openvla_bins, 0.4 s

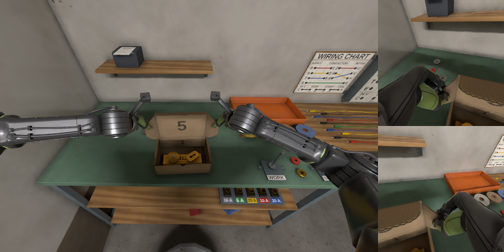R 114 -4 603, -42 43 80, 56 -58 60, 1, tips 21 36 124, 24 53 127, 5 51 122, -10 43 55, -22 42 51. L -169 3 589, 38 40 83, 64 54 -55, 1, tips 22 -37 124, 24 -56 126, 4 -50 124, -10 -43 56, -22 -42 51. Base. Camera 593, 0 -72 -69

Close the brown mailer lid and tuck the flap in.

132 130 124 129 97 103 140 124 110 129 128 147 127 129 150 131 128 126 134 128 126 133 124 131 124 129 158 154 134 124 146 129 128 111 127 129 105 129 128 130 132 128 129 133 128 128 128
